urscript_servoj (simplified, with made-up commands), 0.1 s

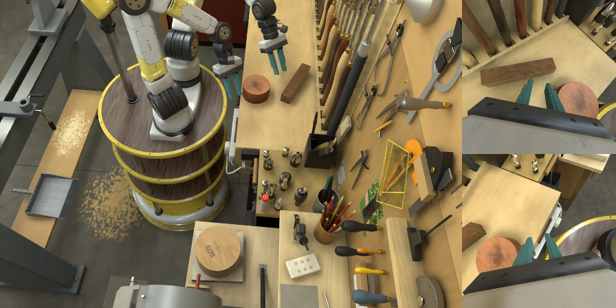R joints 49 -25 88 142 -11 45 96, 331 -38 207, 27 -34 -90, -77 -63 1, 30. L joints 80 42 95 131 -51 37 -7, 513 119 207, 35 -43 -83, -78 -63 0, 30. Camera 408 -1052 1335, -5 54 -84, 100 9 0
right: servoj([0.8509, -0.4424, 1.5432, 2.4725, -0.1901, 0.7883, 1.6683])
right: rq_move(185)
left: servoj([1.3902, 0.7362, 1.6544, 2.2893, -0.8983, 0.6372, -0.1263])
left: rq_move(185)

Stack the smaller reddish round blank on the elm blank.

right: servoj([0.8533, -0.4397, 1.5697, 2.4685, -0.1886, 0.7811, 1.6878])
left: servoj([1.4088, 0.7421, 1.6578, 2.2856, -0.8960, 0.6405, -0.1309])
